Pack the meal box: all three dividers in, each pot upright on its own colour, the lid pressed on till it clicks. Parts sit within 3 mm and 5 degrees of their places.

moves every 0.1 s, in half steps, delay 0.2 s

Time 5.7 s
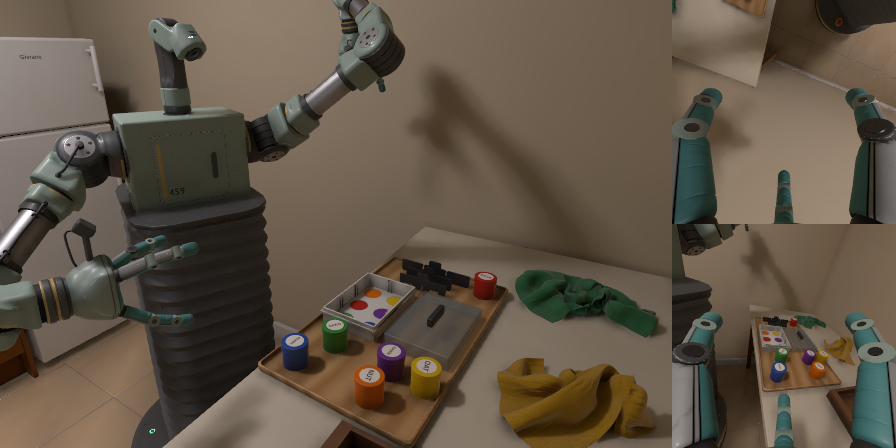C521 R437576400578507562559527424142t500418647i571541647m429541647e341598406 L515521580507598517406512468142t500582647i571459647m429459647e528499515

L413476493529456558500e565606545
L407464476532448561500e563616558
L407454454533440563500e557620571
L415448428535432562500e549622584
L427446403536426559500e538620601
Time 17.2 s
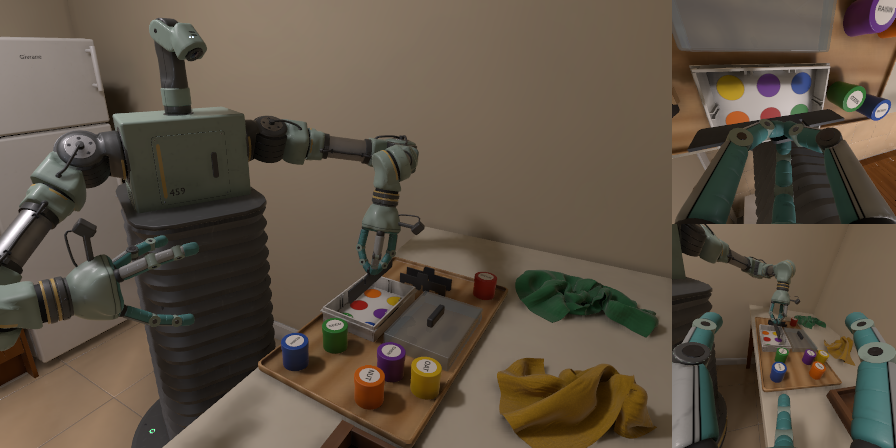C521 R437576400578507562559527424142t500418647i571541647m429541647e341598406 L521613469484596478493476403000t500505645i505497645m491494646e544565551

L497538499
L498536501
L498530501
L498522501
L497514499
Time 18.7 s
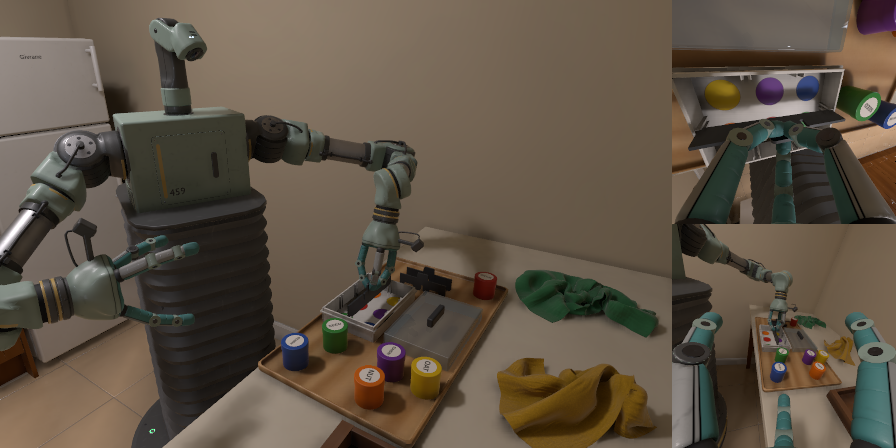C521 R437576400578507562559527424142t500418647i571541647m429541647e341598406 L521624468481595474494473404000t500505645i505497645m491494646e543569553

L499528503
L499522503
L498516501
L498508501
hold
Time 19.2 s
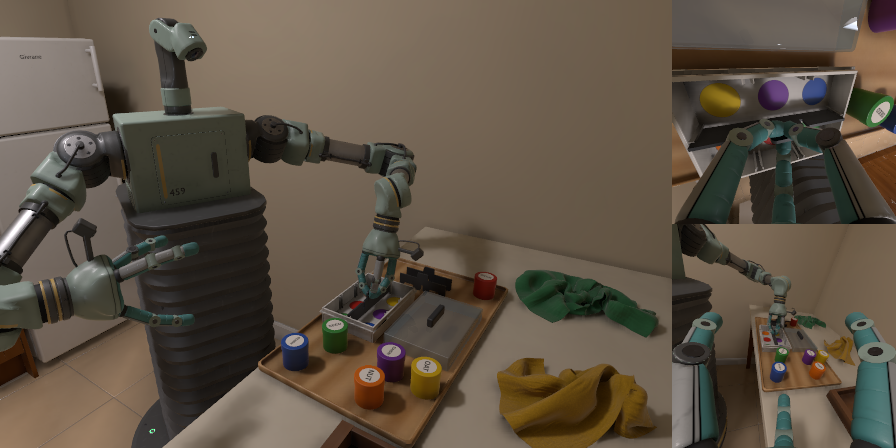C521 R437576400578507562559527424142t500418647i571541647m429541647e341598406 L521629468481594474494472404000t500505645i505497645m491494646e543571554

hold
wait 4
L501498502
hold
hold
hold
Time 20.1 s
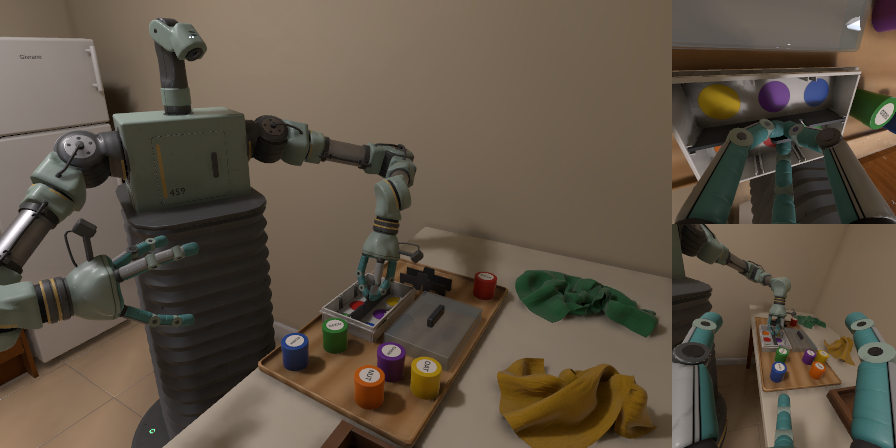C521 R437576400578507562559527424142t500418647i571541647m429541647e341598406 L521629468481594474494472404000t500505645i505497645m491494646e543571554

Lt500485491i482510487m519512487
Lt500499500i499500500m501500500
L498500501t500501500i501499500m499499500
Lt500502500i502499500m498499500
Lt500503499i503498499m498499499
L499494503t500509500i507496500m494497500
L501468504t500511500i509495500m492495499
L507440508501496497500i508496501m494497500
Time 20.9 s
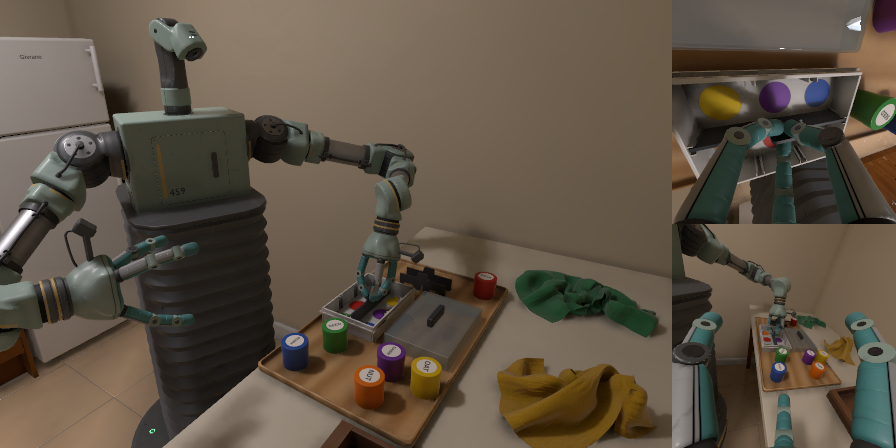C521 R437576400578507562559527424142t500418647i571541647m429541647e341598406 L521630468481594474494472404006t500509646i508495645m487492646e543571554

L529432522506486494500i505497501m499499500
L553444541511474488500
L572466553515464484500m501501500
L581484560515460482500
L584498563514458480500
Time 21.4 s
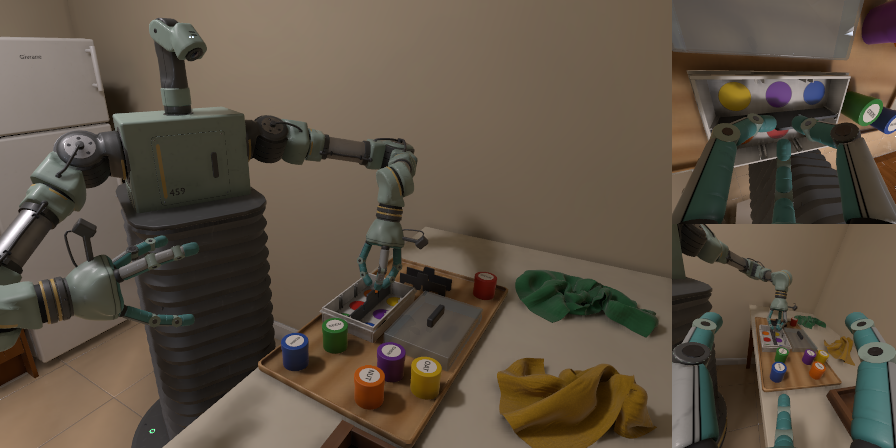C521 R437576400578507562559527424142t500418647i571541647m429541647e341598406 L528620473488596476503476403024t500519646i517490646m482489646e543565557

L587502565513456478500
L587504565512456479500
L584504563512458479500
L575502556508462480500
L561502546507470483500
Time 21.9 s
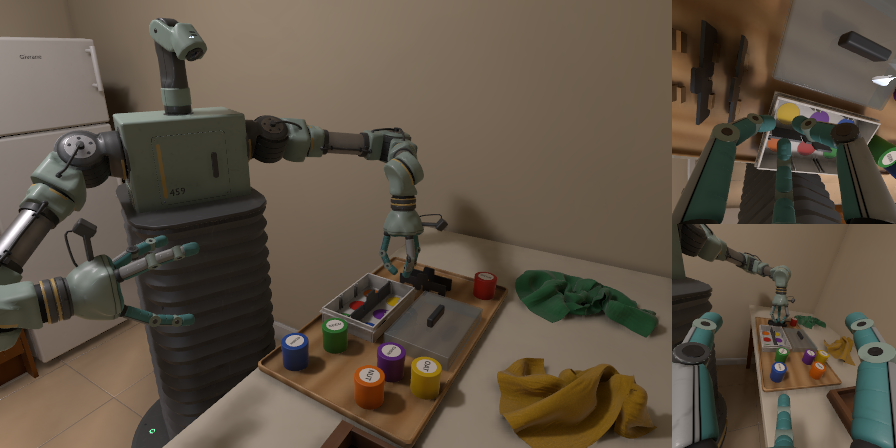C521 R437576400578507562559527424142t500418647i571541647m429541647e341598406 L546621485507598484529483406024t500519646i517490646m482490646e542560565

L538500529502480489500
hold
L506498506
hold
hold
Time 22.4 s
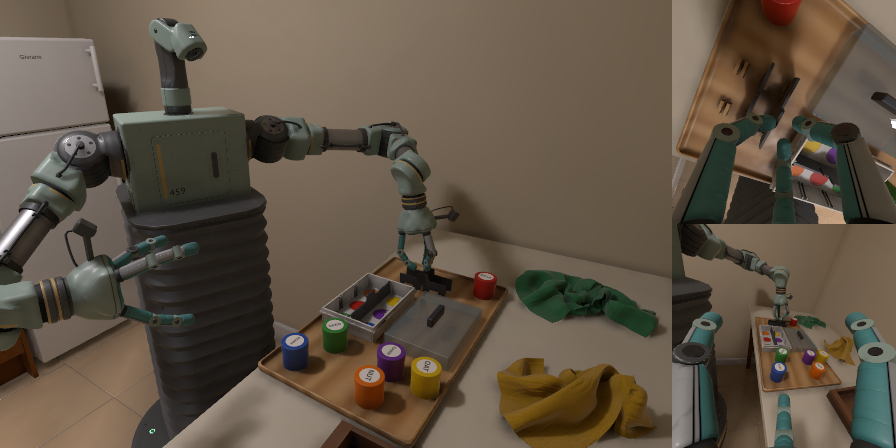C521 R437576400578507562559527424142t500418647i571541647m429541647e341598406 L554621491516598488540482410024t500519646i517490646m482490646e541558569

hold
L498514501
L496530501
L496540501
L496538501
L496526501
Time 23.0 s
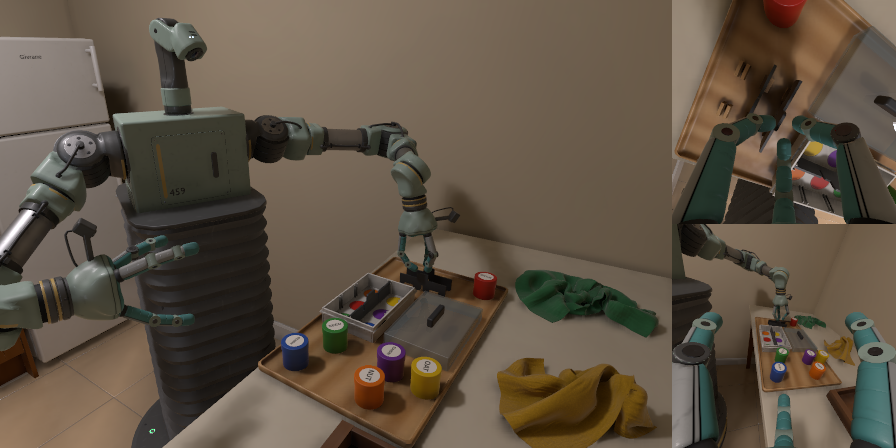C521 R437576400578507562559527424142t500418647i571541647m429541647e341598406 L555624491517598488540482410024t500519646i517490646m482490646e541559568

L498514501
hold
hold
hold
hold
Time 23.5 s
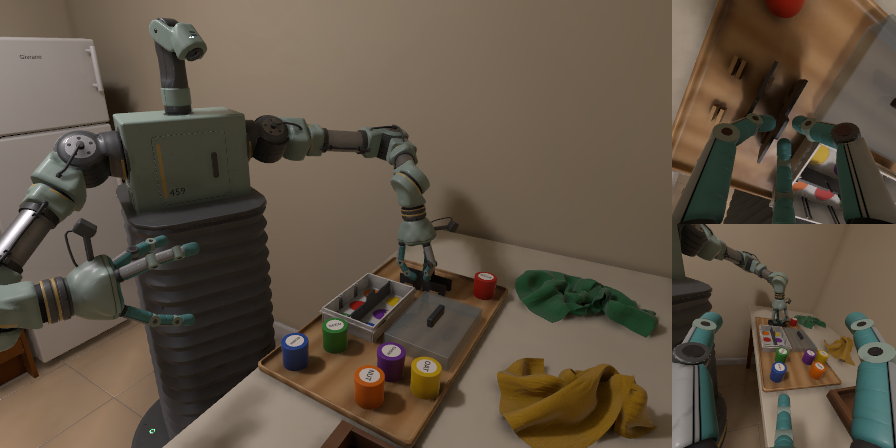C521 R437576400578507562559527424142t500418647i571541647m429541647e341598406 L554629491516598488540482410024t500519646i517490646m482490646e541560568

Lt500496500i496502500m504502500
L498498501
Li496502500
Lt500496500i496502500m504502500
Li496502500m504502500
Lt500496500i496503500m504502500
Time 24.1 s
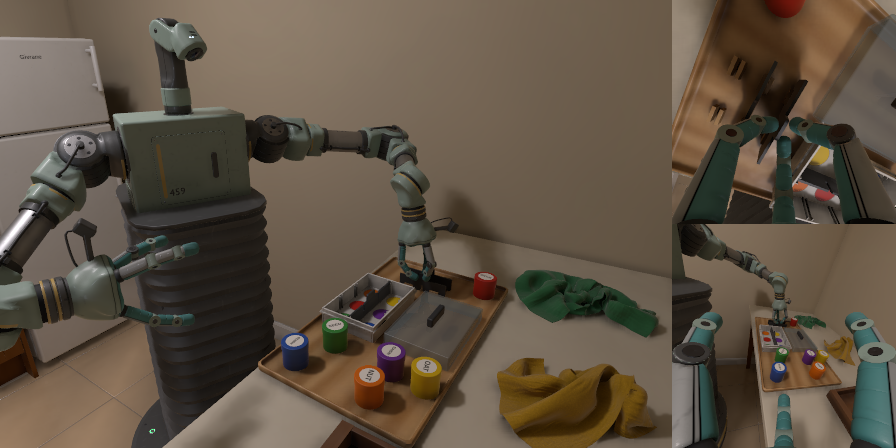C521 R437576400578507562559527424142t500418647i571541647m429541647e341598406 L554629491516598488540482410015t500515646i513492647m486492646e541560568

Lt500496500i496503500m504503500
Lt500496500i498502500m504503500
Lt500496500i500500499m504503500
Lt500495500i500500499m500499500
Lt500495497i491505495m507503496
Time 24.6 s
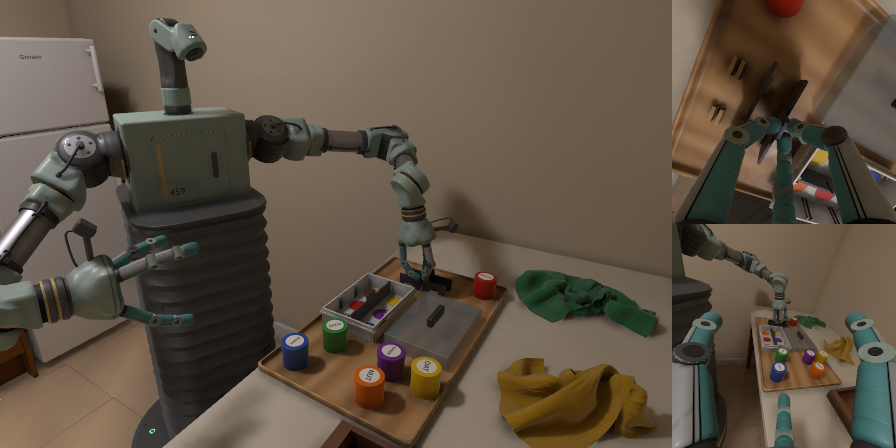C521 R437576400578507562559527424142t500418647i571541647m429541647e341598406 L554629491516598488540482410006t500510647i511494647m491496647e541560568

Lt500486491i477513485m520511486
Lt500477483i466520471m531518473
L498492501t500474481i464521467m532517470
L498466501t500475482m531517470
L496432499
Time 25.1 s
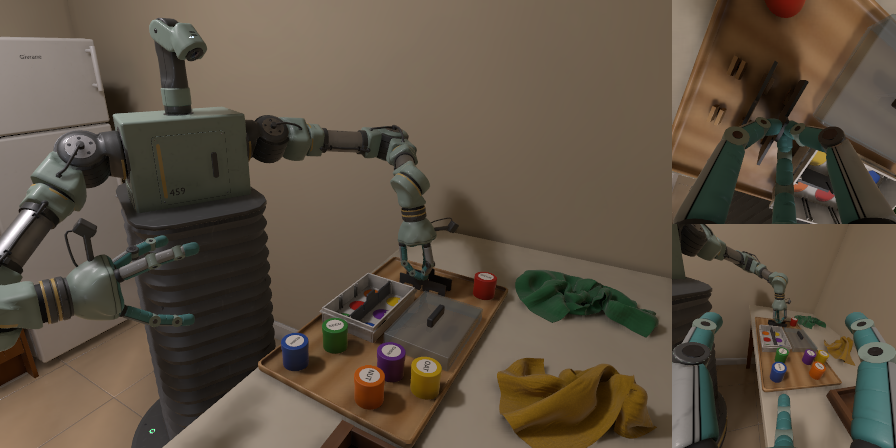C521 R437576400578507562559527424142t500418647i571541647m429541647e341598406 L555629491516598488540482410000t500507645i509495646m495498645e541560568

L482400491502500499500
L462384482503500501500
L429402462504500505500
L400434446505500507500
L378466433505500509500
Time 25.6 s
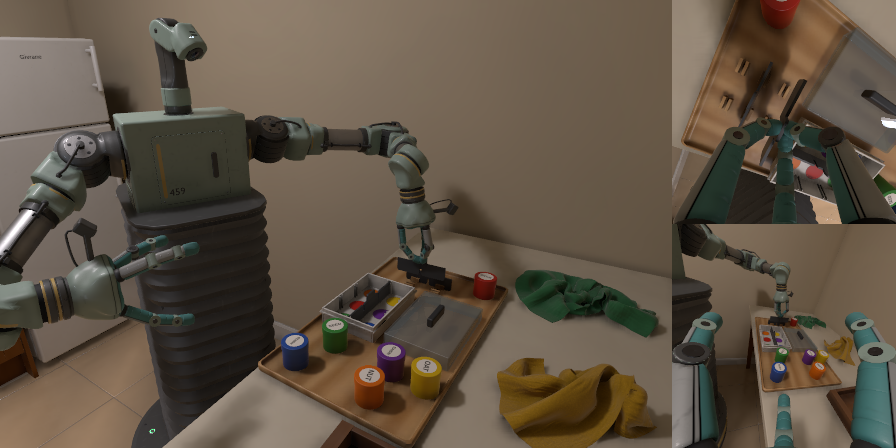C521 R437576400578507562559527424142t500418647i571541647m429541647e341598406 L550613489516598489540483410000t500507645i508495646m494498645e542558566

L373488428507500508500
L384504437507500508500
L406514451505500507500
L441512470
L467508486
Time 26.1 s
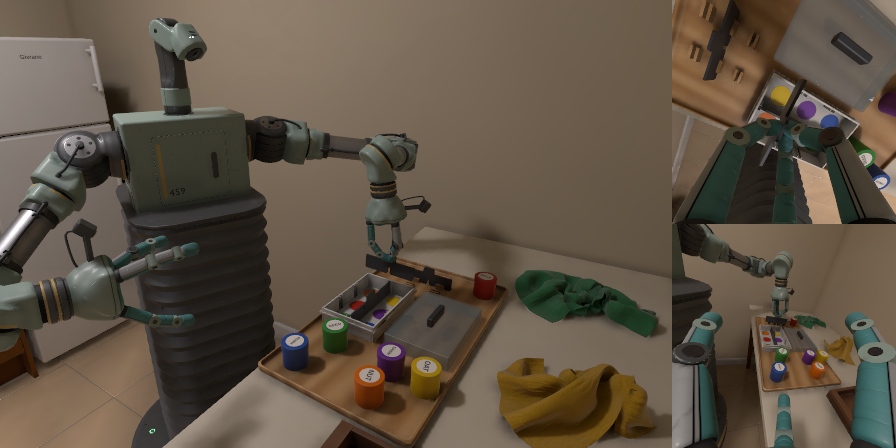C521 R437576400578507562559527424142t500418647i571541647m429541647e341598406 L527610475510599493541489409000t500507645i508495646m494498645e545565545

L486502496501500502500
hold
L498498501
hold
L500498500
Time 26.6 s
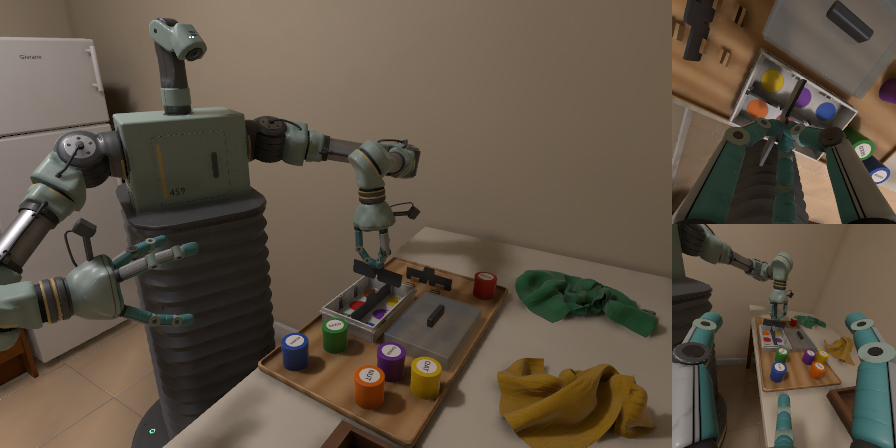C521 R437576400578507562559527424142t500418647i571541647m429541647e341598406 L524611474509599494541490409000t500507645i508495646m494498645e545566542

L501504502503502501500
L503514501507504502500
L503522501
L501526502
L501526502
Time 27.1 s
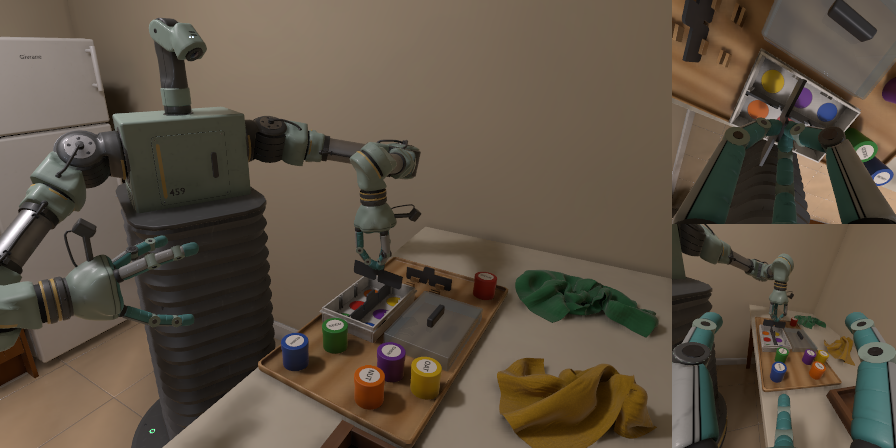C521 R437576400578507562559527424142t500418647i571541647m429541647e341598406 L525613474508600496540493409000t500507645i508495646m494498645e545567541

L501520502
L500512500
L502506499
L501502497
L500502500497500497500
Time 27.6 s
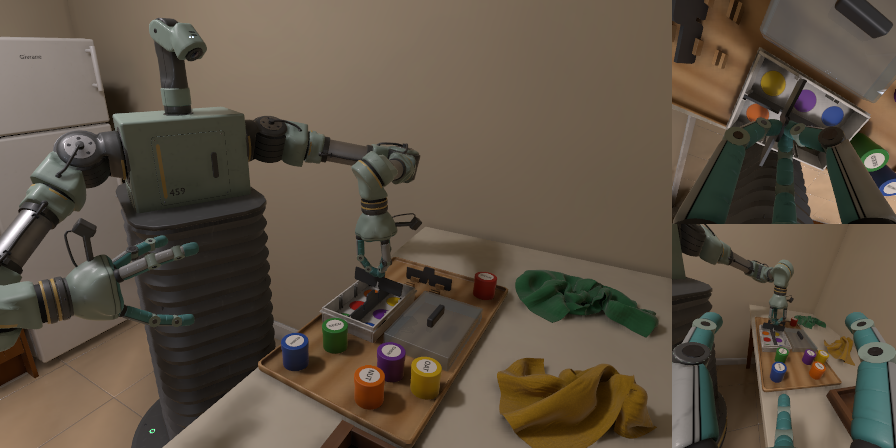C521 R437576400578507562559527424142t500418647i571541647m429541647e341598406 L525617474508600497540494408000t500507645i508495646m494498645e545569541

L498504501495500493500
L495506504492500490500
L493508505492500488500
L493512505
L495516504495500493500
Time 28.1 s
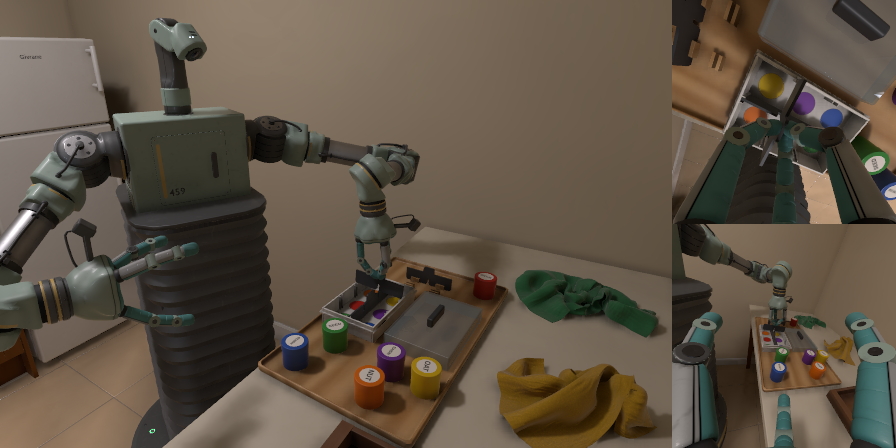C521 R437576400578507562559527424142t500418647i571541647m429541647e341598406 L525619474513599494539489409000t500507645i508495646m494498645e545569542

L497522503
L499526503
L499534503t500475482
L499538503i466520469
L501540502
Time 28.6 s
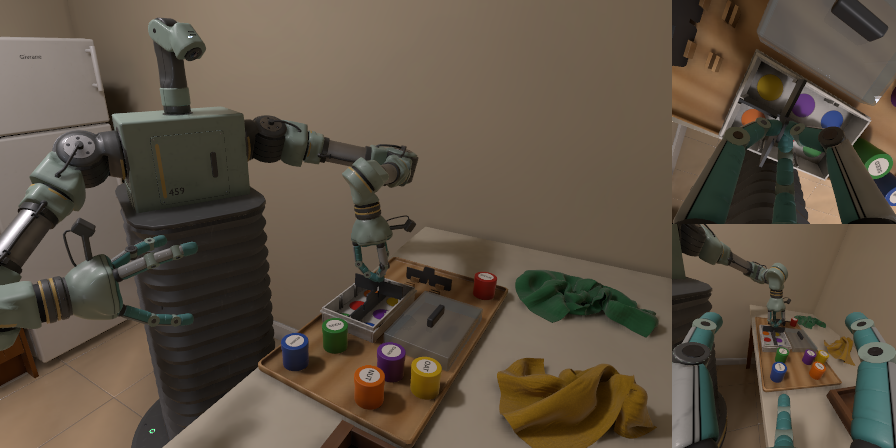C521 R436576400578507562559527424142t500418647i571541647m429541647e341598406 L524620474516598491539485409000t500507645i508495645m495499644e544571543

L501538504
Lm531515472
hold
hold
L501520504i467519471
L499504503503500501500
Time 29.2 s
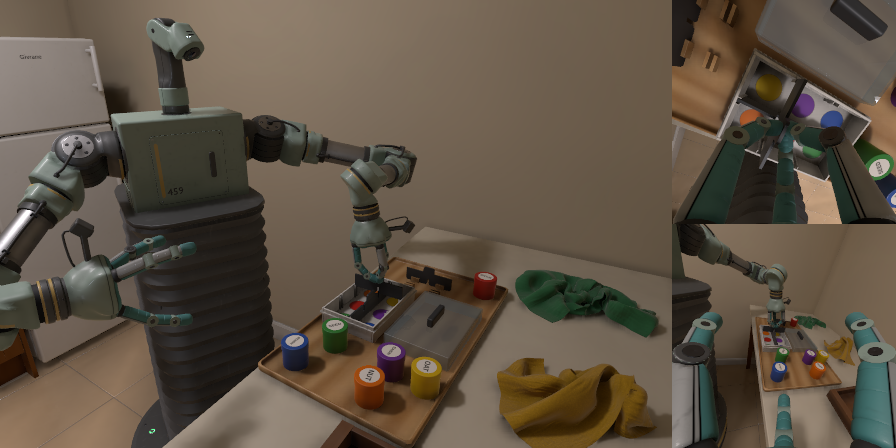C521 R436576400578507562559527424142t500418647i571541647m429541647e342598406 L524621474517598490539484409000t500507645i508496644m495499644e544571543

L499488503501502504500
L501476502500504506500
L501468504501506510500
L502464506502506512500
L498472505501506510500
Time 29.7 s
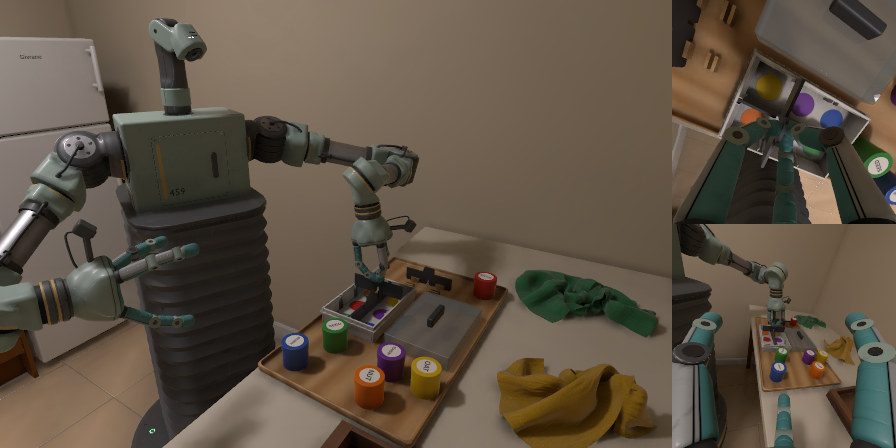C521 R437576400578507562558527424142t500418647i571541647m429541647e341598406 L525618474513599491537487408000t500507645i508495645m494499644e544570543

hold
hold
L501496502
hold
hold
